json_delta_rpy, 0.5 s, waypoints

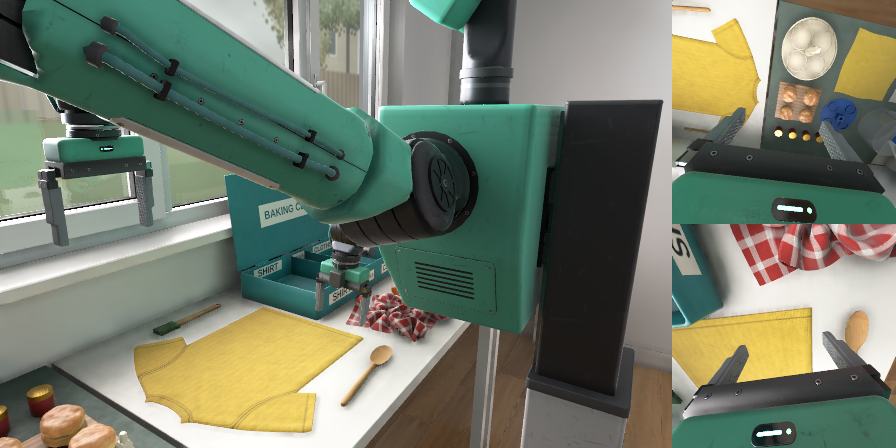R 402 -134 72, 7 8 -99, -100 -5 -7, 110. L 442 386 390, 0 0 -100, 0 100 0, 110. Base. Camera -158 708 543, 55 -80 -24, -83 -56 0

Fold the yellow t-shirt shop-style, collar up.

{"right": {"position": {"x": -20.3, "y": -18.2, "z": -5.9}, "rotation": {"roll": -4.8, "pitch": 4.4, "yaw": -3.1}}, "left": {"position": {"x": 0.0, "y": 0.1, "z": -0.1}}, "base": {"forward": -0.1, "left": -0.1, "turn_left": 0.0}}
